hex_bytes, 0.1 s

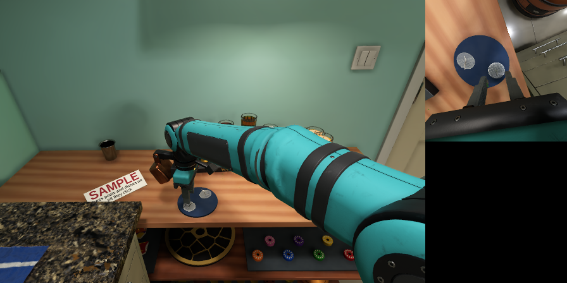R -86 548 564, 0 100 0, -20 0 -98, 36. Base. Camera 609, -1 53 85, 100 2 0

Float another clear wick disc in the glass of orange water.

8017FD842800800800AC2800800800
